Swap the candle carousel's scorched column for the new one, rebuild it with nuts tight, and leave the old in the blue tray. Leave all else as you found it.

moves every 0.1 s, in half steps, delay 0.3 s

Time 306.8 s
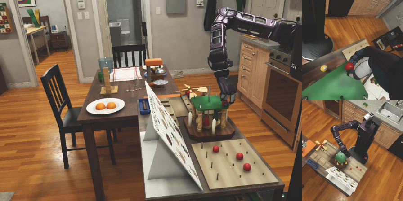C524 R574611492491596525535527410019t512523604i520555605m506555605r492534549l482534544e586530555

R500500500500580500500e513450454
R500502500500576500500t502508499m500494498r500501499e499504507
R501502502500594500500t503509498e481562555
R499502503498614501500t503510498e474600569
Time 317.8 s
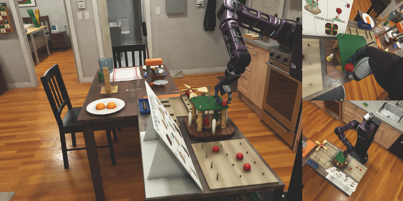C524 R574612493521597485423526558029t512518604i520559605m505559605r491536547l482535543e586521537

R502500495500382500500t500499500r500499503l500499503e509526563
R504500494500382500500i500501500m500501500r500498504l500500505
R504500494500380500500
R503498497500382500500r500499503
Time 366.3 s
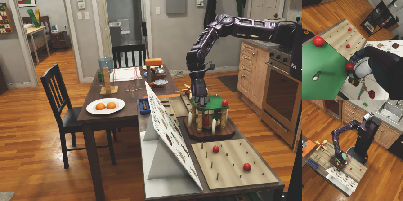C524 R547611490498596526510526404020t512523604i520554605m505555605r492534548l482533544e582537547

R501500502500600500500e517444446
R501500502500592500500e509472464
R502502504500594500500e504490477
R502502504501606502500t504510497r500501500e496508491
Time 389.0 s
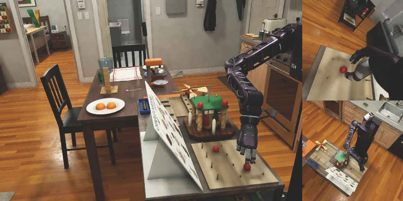C524 R579635425505599513466514407034t512516604i520562605m505563605r492533555l482533550e589579508

hold
R500500500
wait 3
R501514502
R500530504
R500540506e512532504
R500540506e517540504
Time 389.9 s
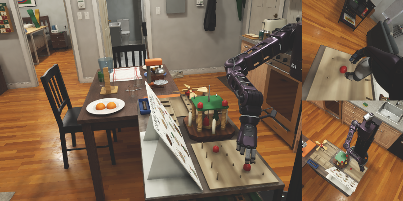C524 R578635426505599513466514407034t512516604i520562605m505563605r492533555l482533550e589579508

R500536504
R501530502
R502518499
hold
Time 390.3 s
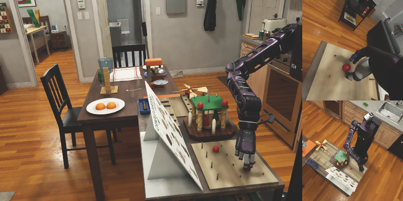C524 R578642427505599513466514407034t512516604i520562605m505563605r492533555l482533550e591584508

hold
hold
Rt500504500i500496500m500495500
hold
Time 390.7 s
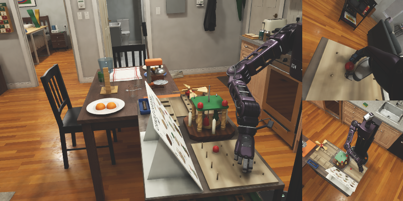C524 R578646427505599513466514407034t512516604i520562605m505563605r492533555l482533550e592587508

Rt500504500i500496500m500495500
Rt500504500i500496500m500495500
Ri500496500m500495500
Rt500503500i500496500m500495500
Rt500499500i500495500m500499500
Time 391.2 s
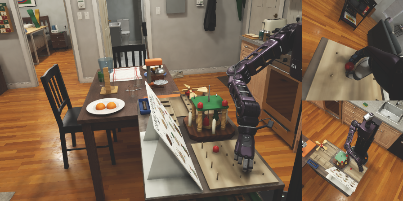C524 R578646427505599513466514407026t512520604i520559605m505558605r492533555l482533550e592587508

Rt500502500i499500500m500498499
Rt501507498i499499499m500497498r500500499l500500499
Rt501512497i499498499m500495498r500500497l500500498
Rt501509498m500497499
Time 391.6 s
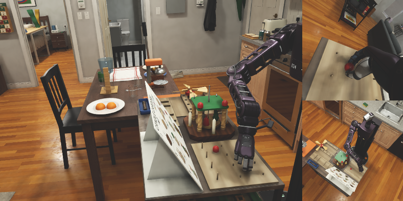C524 R578646427505599513466514407022t512520605i520554605m505555606r492533555l482533550e592587508

Ri500496499m500496498l500500498
Rr500500498l500500498
Rr500500498
Rm500495499r500500498l501501498
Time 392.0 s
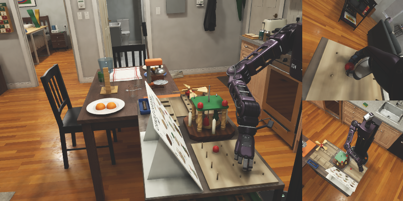C524 R578646427505599513466514407020t513522604i520555605m505555605r492533553l482533548e592587508

R502496499
R502478504r500500498l500501498
R501454513502498499500
R497430536506494500500
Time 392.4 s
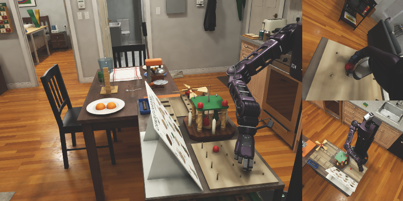C524 R578646427505599513466514407020t513522604i520555605m505554605r492533551l482534546e592587508

R497416557510490498500t500508498r500501499l500501499
R496408569514490497500t500509498i499496499m500495498
R497404572513488495500t500511498i499495499m500494498e464424556
R498402574513486495500r499501499l500500499e464398556
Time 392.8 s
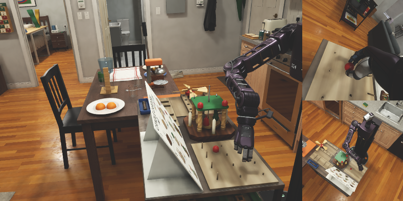C524 R577636432505599516468516407020t513522604i520555605m505554606r492533549l482535544e589583512

R499406576514486497500e471390557
R502416584514484497500t500511497e483398563
R506430595512480497500r500501499e492416577
R511448606509476496500
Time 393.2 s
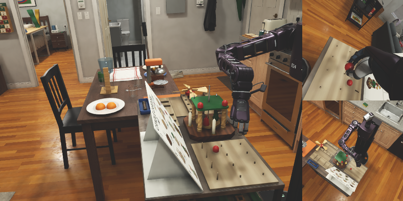C524 R576616447505597524477524406019t513523604i520554605m505554606r492535548l482535543e582568523

R516466614507474497500e511450597
R520478617506472498500
R522484618506470498500
R521490621503468497500
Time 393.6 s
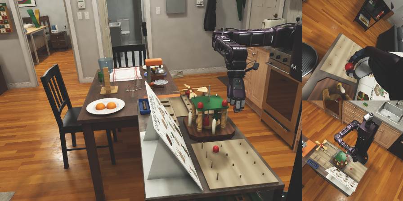C524 R577604463503595530489530405019t512523604i520554605m505554606r491535547l482535543e580552539

R517492621499466498500
R508496622491464495500
R500500623484460493500e575520614
R481512613477454490500e571526596
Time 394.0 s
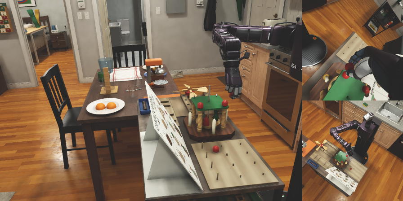C524 R581600491496595532511532406019t512523604i520554605m505554606r492536547l482535543e585547561

R466522596471452486500e557526565
R457530563472458485500e523516525
R458528530480468489500e496508495
R472520505490482496500e489502489
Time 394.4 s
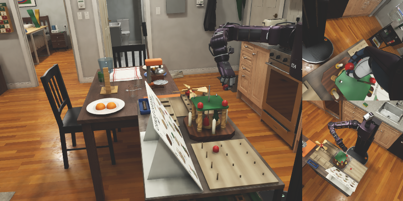C524 R580601512493598520535521409019t512523604i520554605m505555606r492536547l482535543e598551583

Rt501508498i499496499r500501500e496504495
Rt501507498i499497499
R504498500m500495497
Ri500497499m500495498
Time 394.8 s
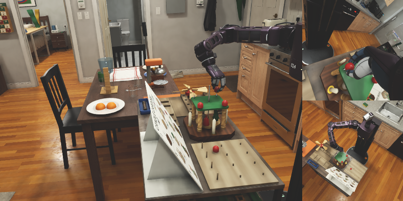C524 R572606520498600503557504418019t512523604i520554605m505555606r492536547l482535543e600554585

hold
hold
hold
R501506497
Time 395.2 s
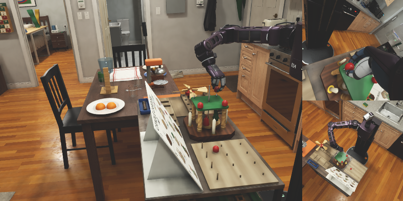C524 R572606520497600503557504418020t513522604i520554605m505554605r492536547l482535543e600554585

R501512497502500499500e497494497
R501514497e497490497
R501510497e497490497
R504506498
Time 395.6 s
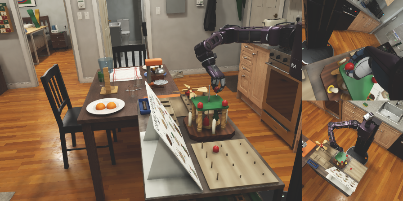C524 R572607520497600503557504418019t513522604i520554605m505554605r492536547l482535543e600554585

R504502498
hold
hold
hold
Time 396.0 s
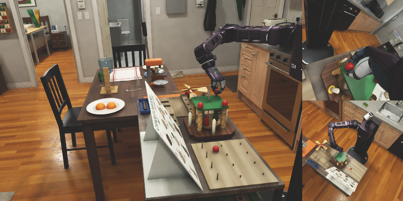C524 R572609520498600504557504418019t513522604i520554605m505554605r492536547l482535543e600553584

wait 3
R501498497
hold
hold
R503506497
R503510497
R501508497
hold
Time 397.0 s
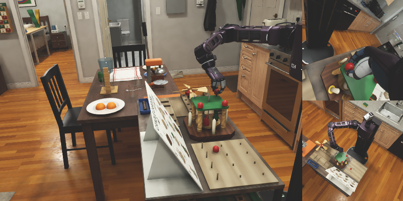C524 R572609520498600504557504418019t513522604i520554605m505554605r492536547l482535543e600553584

Rt499507499i499498500
hold
hold
Rt500504499i500499499m500498499
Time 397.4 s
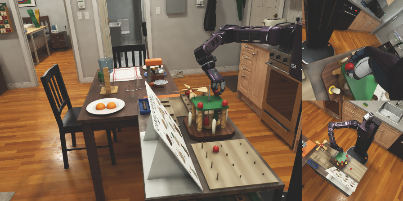C524 R572611520498600504557504418019t513523604i520554605m505554605r492536547l482535543e599554584

Rt500500499i501500500m500501500
Rt500498500i500502500m500502500
Rt500496500i500504500m500504500
Rt500494500i500507500m500508500r500500501l500500501
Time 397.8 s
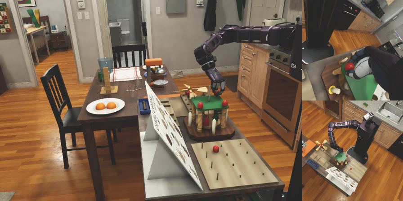C524 R572611520498600504557504418020t513522604i520554605m505555605r492536547l482535543e599554584

Ri500506500m500506500r500500503l501497503
Rt500498500r500499504l500499503
Rr500498506l500499505
R504500498501492502500l500500504
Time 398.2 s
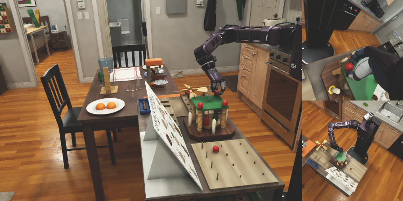C524 R572611520498600504557504418030t512517604i520560605m505560606r492536548l482535543e599554584

R502500499503478503500r500500502
R504500498507450508500r500500502l501499502
R505500496512416514500l500500501
R505500496513392521500l500500501
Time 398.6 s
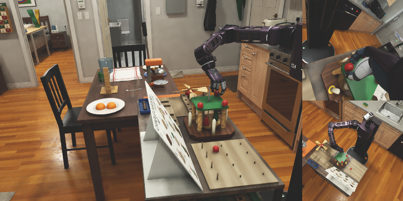C524 R572611520497600504560505420034t512516604i520562605m505562606r492534554l482533548e599554584

R506498498512384523500r500499501e464368426
R505498502506384521500e474366426
R503496507503384514500e487402436
R504500505502384504500e491456456
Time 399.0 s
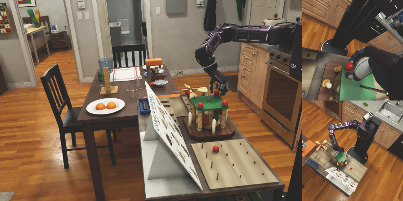C524 R572611519483598504593518468034t513516604i520562605m505562606r492534555l482533550e593551576

R500500504503384501500e493466462
R499500503502394499500e496472469
R500498500502412499500
R502500499500438500500
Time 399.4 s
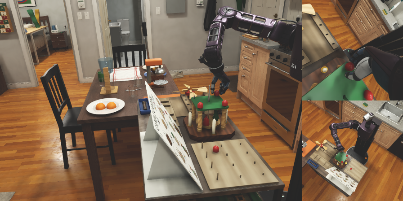C524 R572611520477596488585526545034t513516604i520562605m505562606r492534556l482533550e589530563

R502500499500470500500e501494497
hold
hold
hold
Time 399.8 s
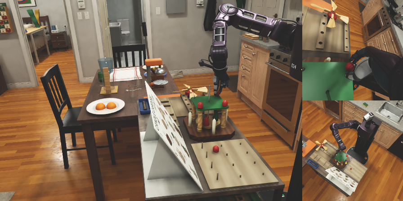C524 R572611520487596477548526584034t513516604i520562605m505562606r492534556l482533550e589526559

Rt500505500i500495500m500494500
hold
Ri500495500m500494500
Rt500504500i500495500m500494500
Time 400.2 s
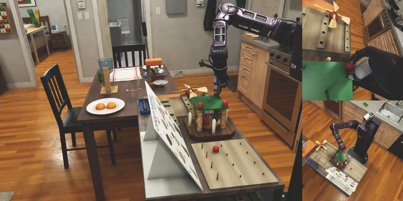C524 R572611520487597477548526584033t513516604i520562605m505562606r492534556l482533550e589526559

Ri500495500m500494499
Rt500499500i500495500m500499499
Rt500503499i499499499m500497498
Rt501509498i499498499m500496498r500500498l501500499
R500498496500512500500l501500498
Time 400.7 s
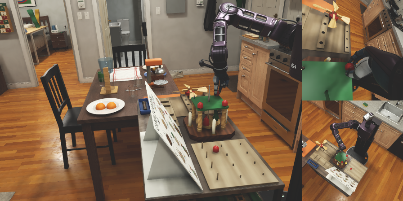C524 R572611520487597477548526584022t513521605i520556605m505556606r492534556l482533550e589526559

R502498495500534500500i499497499m500495499r500500497
R502500495500566500500l500500498
R502500495500598500500i499496499m500494498r500500498l500500498e502506510
R502502495498618501500r500500498
R502502495499626503500t502509498i500495499r500500498l501500498e510504524
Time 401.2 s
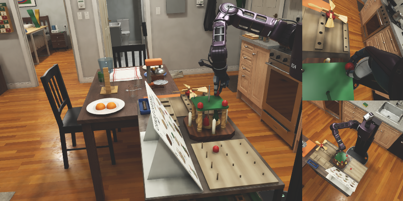C524 R572611520485597479556526578020t512523604i520555605m505556605r492533554l482533548e589526559

R501500493500626500500t502510498m499493498r500500498e514514540
R500500494500626500500r500500498l500500498e519532557
R498502494498626501500t502510497r500500498e524548570
R498502494498628501500m500494498r500501498l500500498e530542568
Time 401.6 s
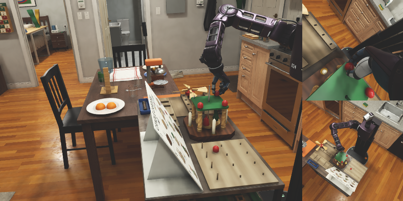C524 R573611520474596495595526518020t512523604i520555605m506555605r492533551l482533546e590527562

R498502496498626501500e533532560
R497502497500626500500e534520553
R497502497501626502500e533510545
R497502499501626502500m500495498r499501499l500501500
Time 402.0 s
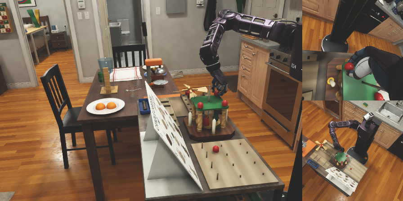C524 R572611519480597517574526438019t512523604i520555605m505554605r492533549l482533544e594535574

R498500501499624503500
R500500500498618501500e522516528
R500500500498618501500e515546526
R499502503498622501500
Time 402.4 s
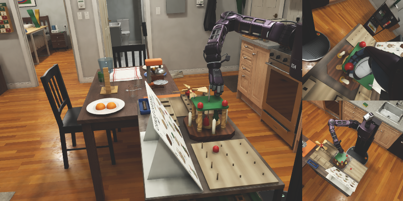C524 R572611520501596527499527404019t512523604i520554605m505554605r492534548l482533543e600536582

R499502503501624502500t504510498r500501499l500501499
R501500502501626502500e482500482
R503500501501626502500e472486468
R503500501501626502500e464464448
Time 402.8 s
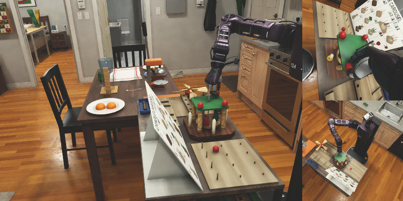C524 R572611520521596517428527436019t511523604i520554605m505554605r491535548l482534543e603541587

R504502498500626500500e459436426
R504502500502626499500e461420410
R504500500502628499500e468430410
R504500500503626501500e475454424
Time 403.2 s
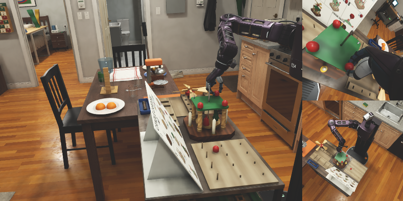C524 R572611520526596495405527516019t512523604i520554605m505554605r491536547l482535542e598538581

R506502500503616501500e481466438
R504502498502584499500t505510498i499495499m500494498e489474451
R503502497502558499500
R505502496501542497500e501448435
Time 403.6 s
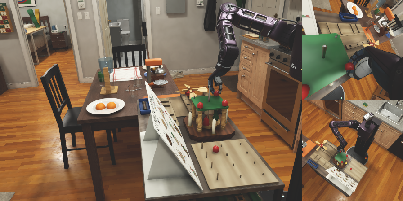C524 R572611520513596476453527584019t511523604i520555605m505555605r491536547l482535542e592525565

R501502497500528500500e507436426
hold
hold
R497502499t502509498i498493498
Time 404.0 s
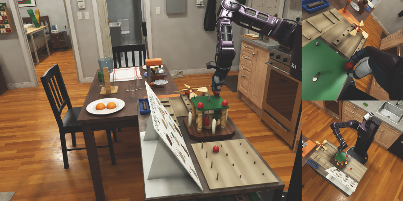C524 R573611520501596473497527596019t513523604i520555605m505554605r491536547l482535542e591519555

R497502499502500499500
hold
hold
R499502498500482500500t502505499i500497499m500497499e500506511
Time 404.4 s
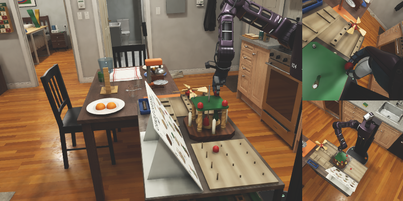C524 R573611520499596473503527596019t513523604i520555605m505554605r491536547l482535542e591514549

R497502499500462500500t500501500i500499500m500499500e501516528
R497502497502428499500t500498500i500502500m500502500e501528549
R494502496502400499500t499496500i500504500m500505500e504538563
R496500495500382500500t499494500i500507500m500508500r500500501l500500501e511542575
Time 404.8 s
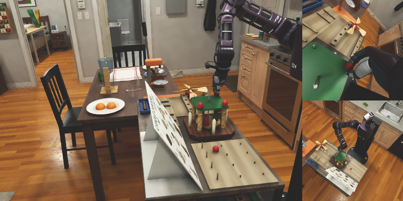C524 R573611520500597474500526597019t513523604i519555605m505554605r491536547l482535542e591514550

R498500494500380500500t499494500m501508500r500499503l500499503e517540575
R500498494500380500500t500496500i500503500m501504500l501498505e523548579
R501500493500380500500t500499500r500499506l500499503e529562587
R501500493500382500500r500500504e534570588
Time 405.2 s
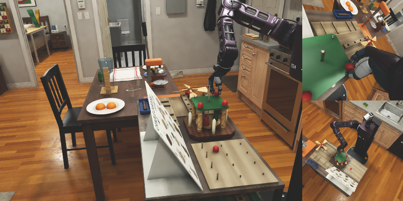C524 R572611520515596478444526579027t513519605i520559605m505559605r491536547l482535542e592521562

R500500496501384502500r500500503l501499502e536562572
R500500496501382502500r500500502l501499503e535546555
R504500494500380500500
R504498494500380500500
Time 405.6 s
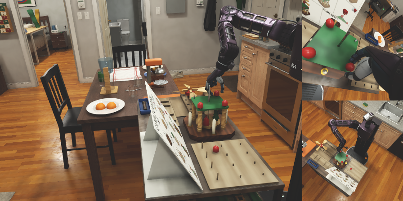C524 R572611520527596497404527511035t512516605i520562605m506563605r491534552l481534546e597532578

R504498494500382500500r500500501l500500501
R504500494500382500500
R505500496500382500500r500499501
R506500498500380500500
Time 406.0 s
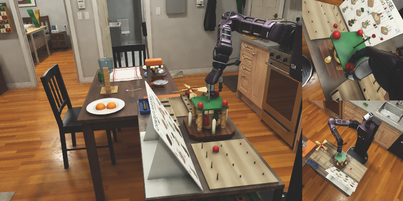C524 R572611520522596515421527445034t512516605i520562605m506563605r492534554l482533549e602537585

R506500498500380500500
R506500498502380499500
R506500500502380499500e468508463
R504500500500382500500e469498461
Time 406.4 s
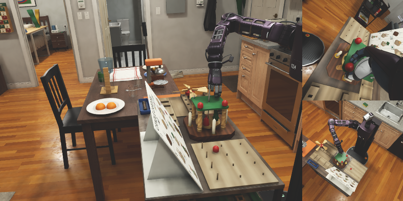C524 R572611520501597526497526404034t512516605i520562605m506563605r492534556l482533550e601540584

R505500502500382500500e469488456
R505500502502380499500e472472451
R503498503503382501500e476454445
R501498502503380501500e479450444
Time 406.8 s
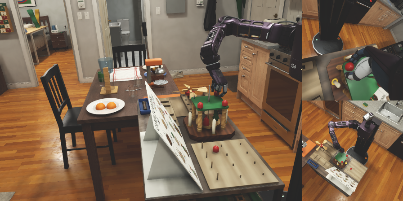C524 R572611520482597518569526433034t512516605i520562605m506563605r492533556l482533550e595542578

R501498502500382500500e485452448
R502498504502380499500e490452450
R500498504502384499500
R499498503502400499500e497484482
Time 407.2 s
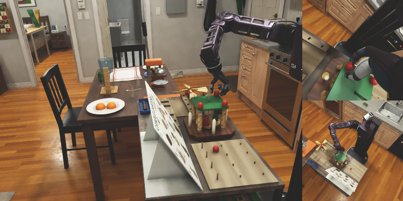C524 R572611520474597501596526496034t512516605i520562605m506563605r492533556l482533550e590535567

R500498500500424500500e501482487
R501500497500456500500
R501500497500482500500
R501498497
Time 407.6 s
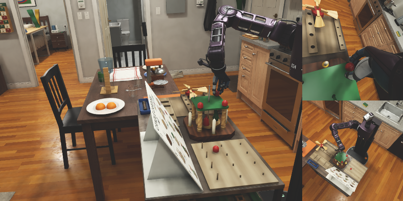C524 R572611520482597482569526568034t512516605i520562605m506563605r492533556l482533550e589528561

hold
hold
Rt500505500i500495500m500495500
hold
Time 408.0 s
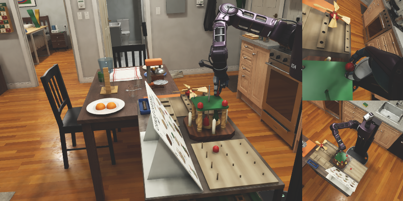C524 R572611520487597477548526584034t512516605i520562605m506563605r492533556l482533550e589526559

Rt500505500i500495500m500494500
Rt500505500i500495500m500494500
Rt500504500i500494500m500494500
Rt500501500i500499500m500499500
Rt500506498i500498499m500497498r500500499
